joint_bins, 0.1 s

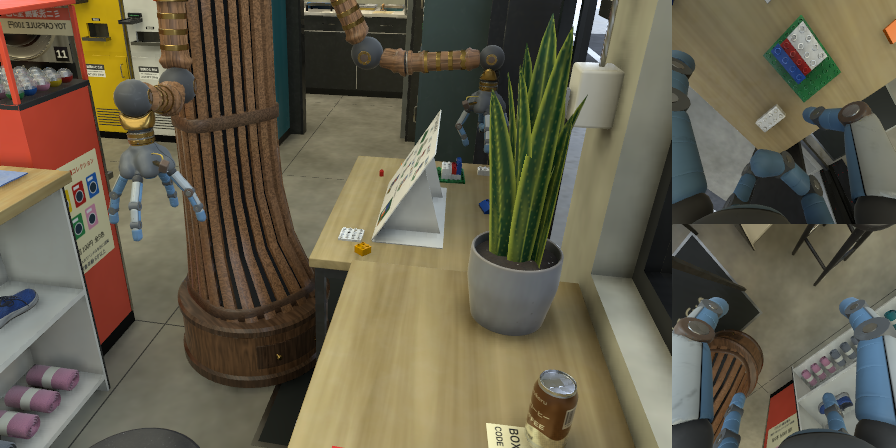R joints 21 -4 16 109 5 -99 99, 444 -499 899, 12 0 -99, -70 -71 -8, 195, tips 0 -110 179, 109 0 179, 0 109 179, -109 0 179. L joints 63 20 -27 78 11 -96 9, 521 639 873, 2 -4 -100, -70 -71 1, 80, tips 0 50 179, 140 0 161, 0 -50 179, 26 0 113. Torso joints 584. Base. Camera 1656 -921 1487, -70 56 -45, 63 78 0

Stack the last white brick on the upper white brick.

128 128 128 128 128 128 128 255 128 128 128 128 128 128 128 128 128 128 128 128 125 132 128 118 129 134 126 104 128 128 128 128 128 128 128 128 128 128 128 128 128 128 128 128
